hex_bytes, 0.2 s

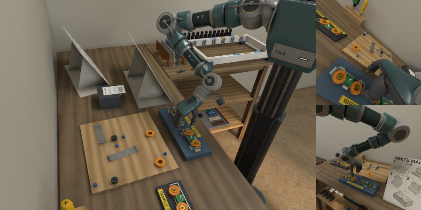R 149 670 746, 0 100 1, -94 1 -35, 46, tips 15 16 125, 24 78 126, 6 77 125, -10 40 66, -22 40 59. Base. Camera 754, 3 60 80, 100 -4 0

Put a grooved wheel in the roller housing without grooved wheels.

71F9FD7E780080080084880080080080080080080080080080080080080A7F380A800800800
